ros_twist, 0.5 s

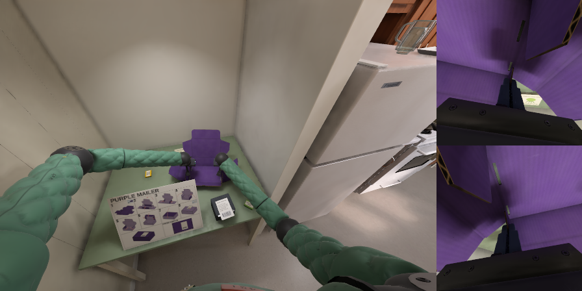R 869 -88 64, 51 -5 -86, 10 100 0, 3. L 891 151 61, 49 -5 -87, 10 99 0, 3. Base. Head -5 41. Camera 143 -5 914, 75 -6 -66, -8 -100 0

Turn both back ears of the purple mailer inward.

right_twist: {linear: {x: -0.019, y: 0.002, z: -0.026}, angular: {x: 0.02, y: 0.20, z: 0.01}}
right_gripper: {position: 0.018}
left_twist: {linear: {x: -0.019, y: 0.001, z: -0.026}, angular: {x: 0.01, y: 0.20, z: 0.00}}
left_gripper: {position: 0.004}
cmd_vel: {linear: {x: 0.000, y: 0.000}, angular: {z: 0.000}}
head: {pan: 0.00, tilt: 0.00}
